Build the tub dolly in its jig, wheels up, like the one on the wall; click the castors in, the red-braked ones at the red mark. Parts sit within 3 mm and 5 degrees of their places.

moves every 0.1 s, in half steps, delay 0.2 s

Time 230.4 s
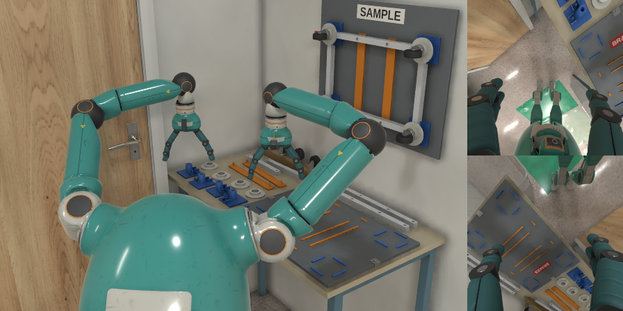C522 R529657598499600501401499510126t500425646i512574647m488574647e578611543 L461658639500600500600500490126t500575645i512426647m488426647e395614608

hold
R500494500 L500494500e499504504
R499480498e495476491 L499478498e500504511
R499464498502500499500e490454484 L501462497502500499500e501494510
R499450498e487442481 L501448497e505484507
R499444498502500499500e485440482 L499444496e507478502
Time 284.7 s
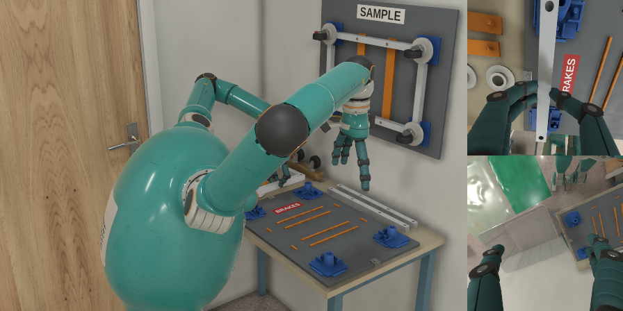C522 R568626529501600501480499598126t500425646i512574647m488574647e522580471 L536701676500600504556503417014t500514644i512483646m488483646e475621710

hold
L500500500
hold
hold
hold
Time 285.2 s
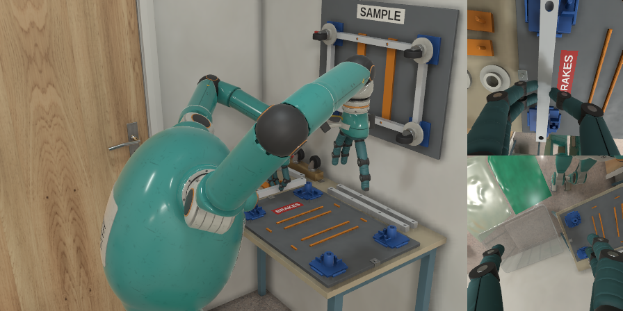C522 R568626529501600501480499598126t500425646i512574647m488574647e522580471 L536703674499600503555503416014t500514644i512483646m488483646e477622710

L501506498504500500500
L503516497508500501500
L503528497
L502534501502500501500
L500532500
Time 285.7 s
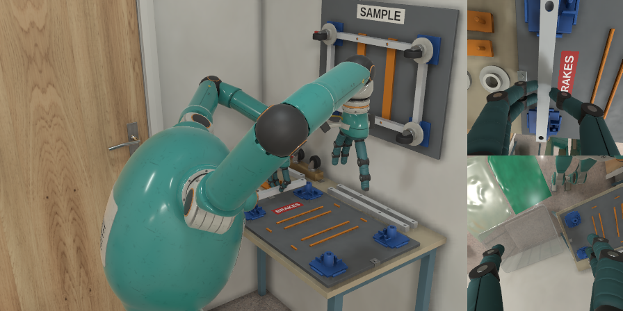C522 R568626529501600501480499598126t500425646i512574647m488574647e522580471 L536705674499600506555506416014t500514644i512483646m488483646e479624710

L500524500
L500520500
L500518500
L500512500
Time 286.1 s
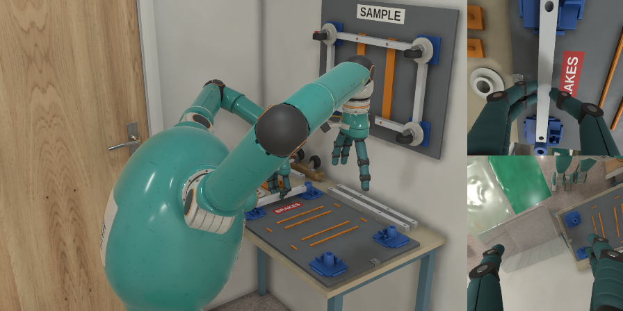C522 R568626529501600501480499598126t500425646i512574647m488574647e522580471 L537711674498600507555507416014t500514644i512483646m488483646e481627711

hold
hold
hold
L499502502t500486494i500512496m500512496
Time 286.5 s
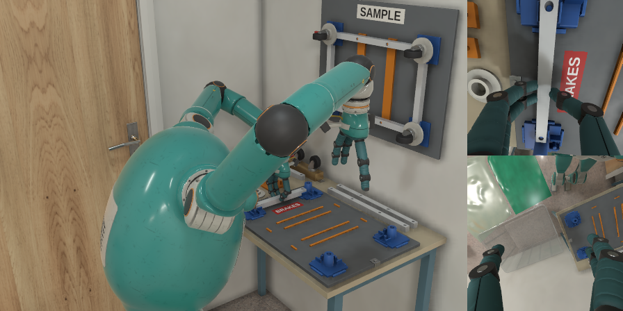C522 R568626529501600501480499598126t500425646i512574647m488574647e522580471 L537714674498600507555507417013t500514644i512483646m488483646e482628711

Lt500501500i500501500m500501500
Lt500501500i500499500m500499500
L500502500t500502500i500497500m500497500
L500500500t500501500
L500496500
L499480502i500500499m500501500
L499466506500498500500i500501500m500501500
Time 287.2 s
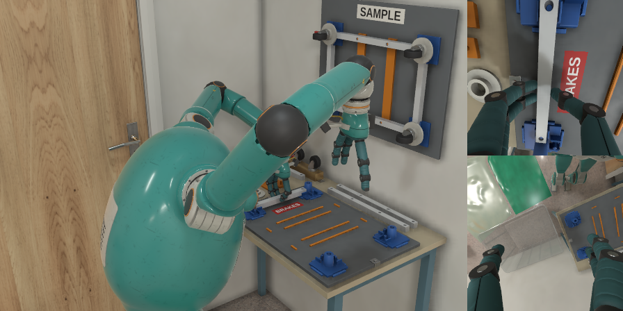C522 R568626529501600501480499598126t500425646i512574647m488574647e522580471 L537714674498600507555507416019t500517644i512480646m488480646e482628711

L504464521498488499500
L505472537498478499500t500502500i500500501
L507484553496470498500t500504501i500499500m500499500
L507496562496464498500i500499500
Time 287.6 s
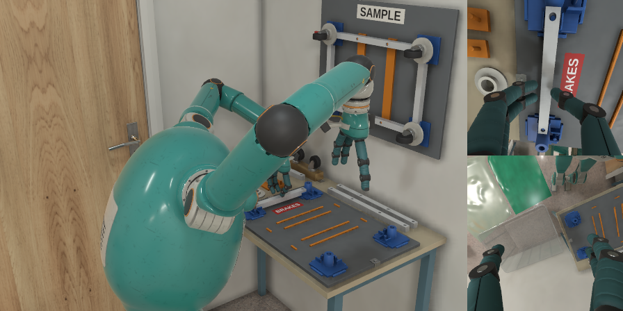C522 R568626529501600501480499598126t500425646i512574647m488574647e522580471 L537708676498600507558506419019t500517644i512480646m488481646e479625711

L507500564497462497500t500503501
L507500564497462497500
L508500565497462497500
L508500565497462497500t500501500
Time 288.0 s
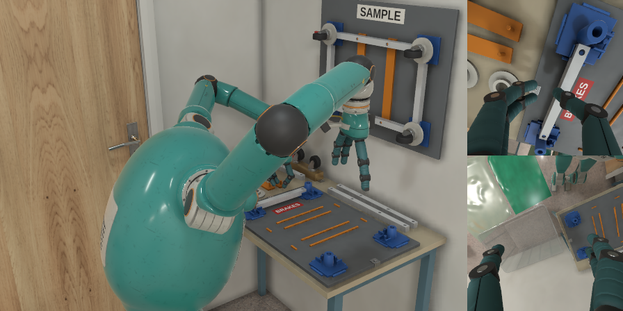C522 R568626529501600501480499598126t500425646i512574647m488574647e522580471 L538706688499600504576503435024t500521645i512480646m488480646e474622711

L509500563498462495500
L507500564498462495500
L507500564498464495500
L507500562500464496500
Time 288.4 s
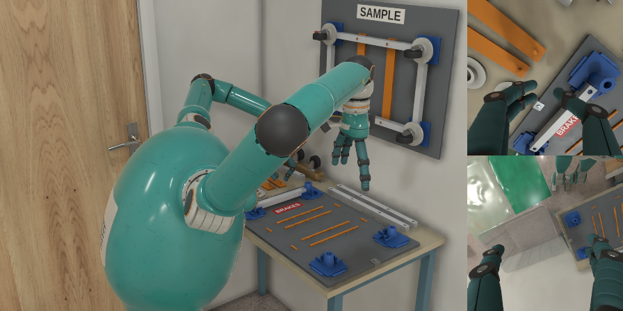C522 R568626529501600501480499598126t500425646i512574647m488574647e522580471 L540706702501600501592500460025t500522645i512480646m488480646e471621711

L507502562500462496500
L507502564500462496500
L507500564500462496500
L509500563500464496500
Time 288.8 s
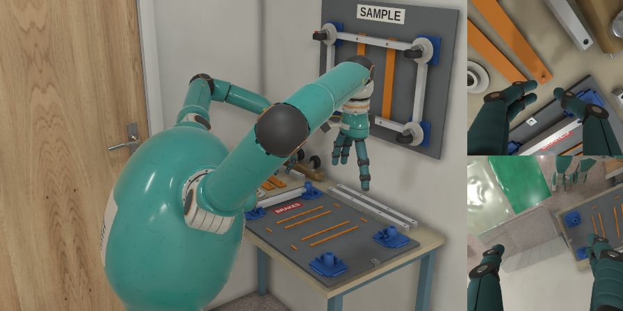C522 R568626529501600501480499598126t500425646i512574647m488574647e522580471 L542706716504600501599496487025t500522645i512480646m488480646e470621711

L509500563500464496500e512502499
L507500564500462496500
L507500562502462495500
L507500564502462495500
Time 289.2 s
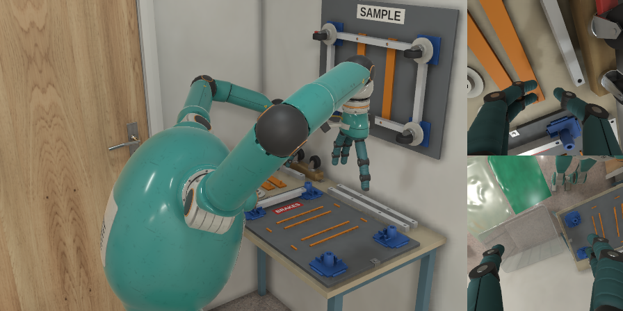C522 R568626529501600501480499598126t500425646i512574647m488574647e522580471 L543706730507600502599493515025t500522645i512480646m488480646e472622711

L507500562502462495500
L507502562502464496500
L507516553502468496500
L506530542502474496500
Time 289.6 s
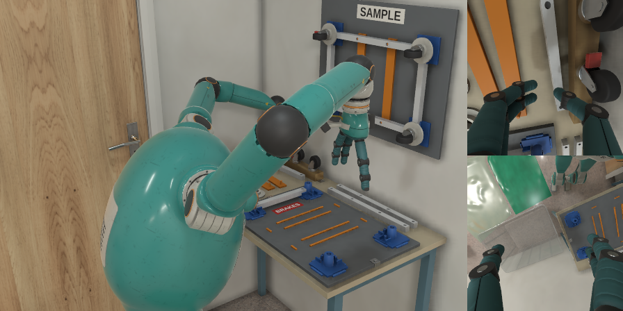C522 R568626529501600501480499598126t500425646i512574647m488574647e522580471 L545706744511599505590488543025t500522645i512480646m488480646e475625711

L502534525503486499500
L500530509
L499518502
L500508500500500500500
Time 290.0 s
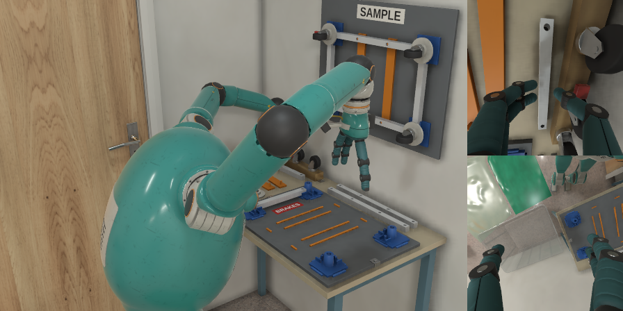C522 R568626529501600501480499598126t500425646i512574647m488574647e522580471 L546711753511599508580486558025t500522645i512480646m488480646e480630711

hold
hold
hold
L498510499
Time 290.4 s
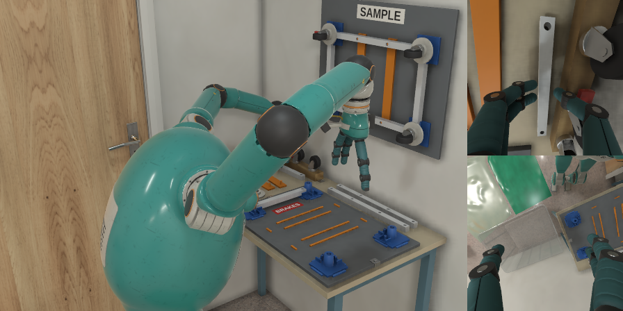C522 R568626529501600501480499598126t500425646i512574647m488574647e522580471 L546714754511599508580486559025t500522645i512480646m488480646e480631711

L497520497501498503500
L497526497
L501522498500500500500
L500514500
hold
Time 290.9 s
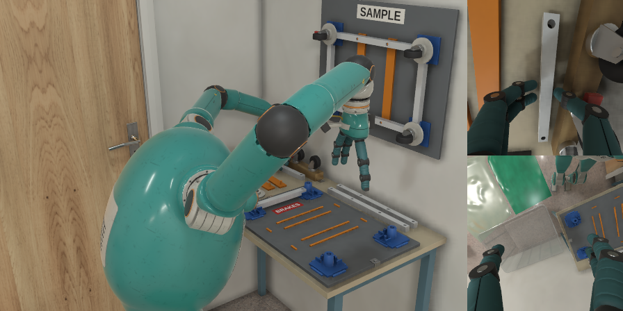C522 R568626529501600501480499598126t500425646i512574647m488574647e522580471 L546717753510599509580487559025t500522645i512480646m488480646e481632711

hold
hold
L502500501t500496500i500504500m500504500
hold
L502500501t500496500i500504500
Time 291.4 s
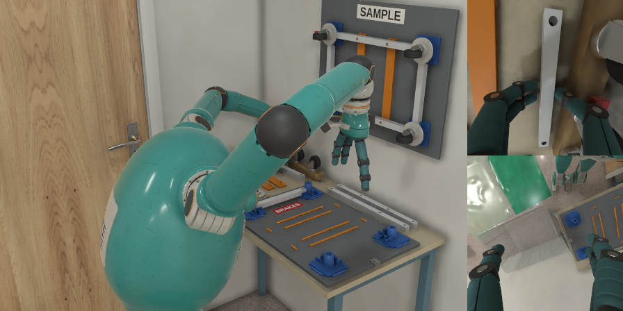C522 R568626529501600501480499598126t500425646i512574647m488574647e522580471 L546719753510599508580487559025t500522645i512480646m488480646e481633711

Li500501500m500501500
Lt500489496i500508497m500508497
L500498500t500478490i500517494m500516494
L500484500t500471484i500523490m500523490
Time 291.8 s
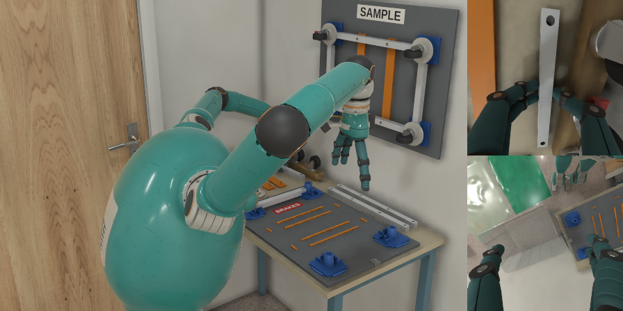C522 R568626529501600501480499598126t500425646i512574647m488574647e522580471 L546719753510599508580487559019t500518645i512483646m488483646e482633711

L500464500t500473485i500523490
L502444496t500473485i500524489m500523489
L506432487500504500500
L511434465499510502500t500474486
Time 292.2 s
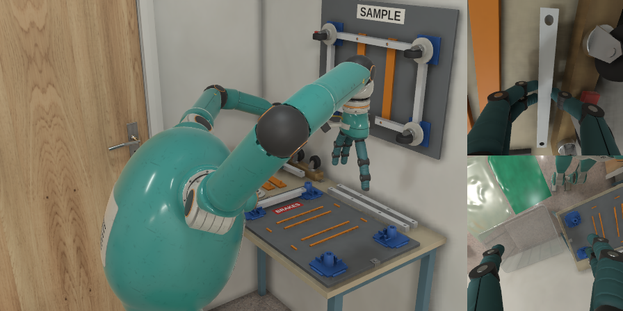C522 R568626529501600501480499598126t500425646i512574647m488574647e522580471 L546714753510599508580487559014t500515644i512484646m488484646e481632711

L517444442497518501500
L525466419497524501500
L527486405498528504500
L530498397497530503500
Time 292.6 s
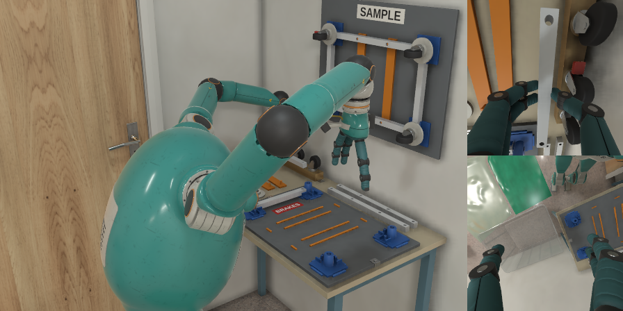C522 R568626529501600501480499598126t500425646i512574647m488574647e522580471 L549701744511599507585487551014t500515644i512484646m488484646e477625711

L532500398497530503500
L530500397497530503500e521498498
L531498396497530503500e526498496
L530498397499530502500
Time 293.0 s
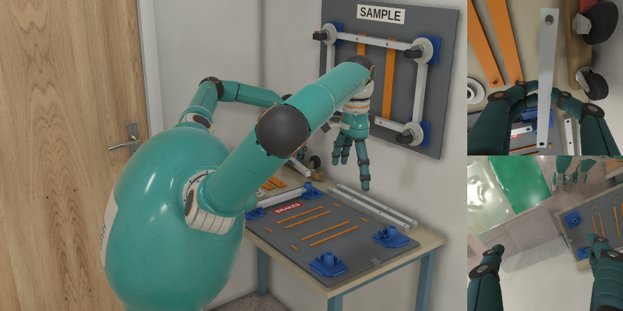C522 R568626529501600501480499598126t500425646i512574647m488574647e522580471 L555700722509600503595490531014t500515644i512484646m488484646e478624711

L530502397498530504500
L530500397498530504500
L530500397497530503500
L530500397498530504500
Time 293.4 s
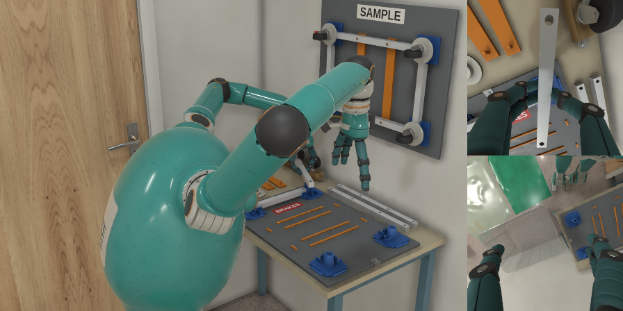C522 R568626529501600501480499598126t500425646i512574647m488574647e522580471 L562700700508600500599492509014t500515644i512484646m488484646e485625710

L530498397499530502500
L530498397499530502500e562512477
L532500398498530504500e568510471
L530500397498530504500e573512464
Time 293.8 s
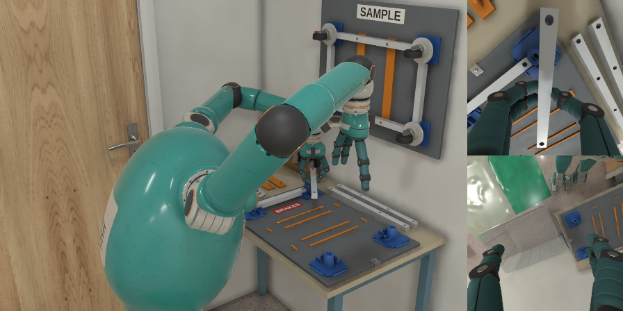C522 R568626529501600501480499598126t500425646i512574647m488574647e522580471 L569700677505600498599494486014t500515644i512484646m488484646e496629707

L530500397501530503500
L530500397501530503500
L532498398499530502500
L530500397499530502500
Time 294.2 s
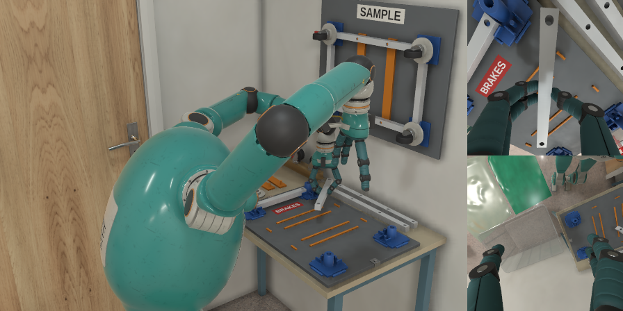C522 R568626529501600501480499598126t500425646i512574647m488574647e522580471 L575700655502600498593497464014t500515644i512484646m488484646e512632699

L530500397501530503500
L530500397501530503500
L530498397501530503500
L530500397501530503500
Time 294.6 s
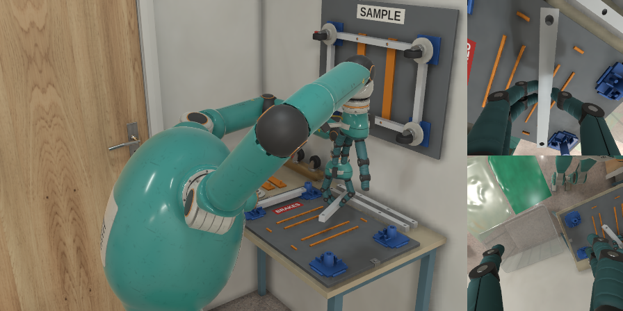C522 R568626529501600501480499598126t500425646i512574647m488574647e522580471 L582700632499600498583499444014t500515644i512484646m488484646e527635687

L530500397501530503500e556500409
L528500397501528503500
L528498403502528501500
L523500418500524500500
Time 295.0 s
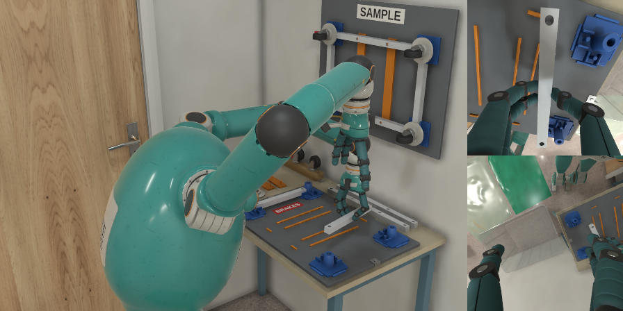C522 R568626529501600501480499598126t500425646i512574647m488574647e522580471 L589700610496600499568502427014t500515644i512484646m488484646e540636668

L519504436500518500500
L513512462500512500500
L506518481
L502514495
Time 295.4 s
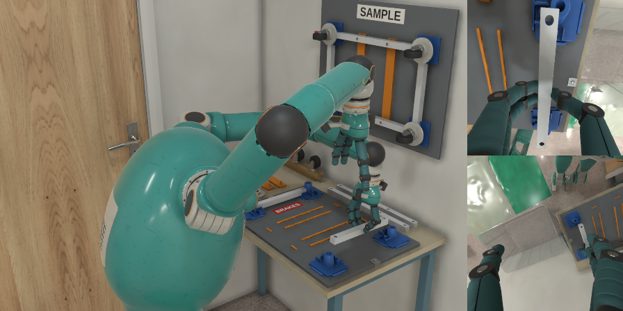C522 R568626529501600501480499598126t500425646i512574647m488574647e522580471 L593701594495600501555503417014t500515644i512484646m488484646e547637650

hold
hold
Lt500475487i500525488m500524489
hold
hold
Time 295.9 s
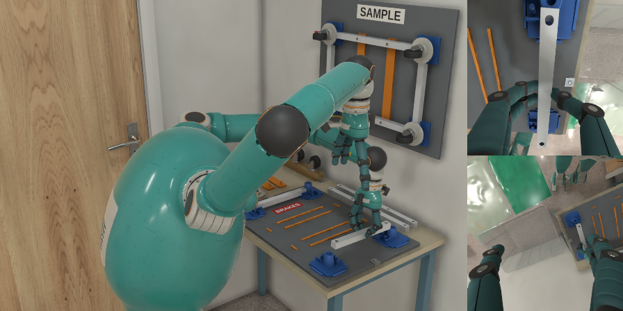C522 R568626529501600501480499598126t500425646i512574647m488574647e522580471 L594703592496600501554503416014t500515644i512484646m488484646e548638647

L500504500498500495500
L500510500493502490500
L497516501493502490500
L497520501495500491500
L500526500
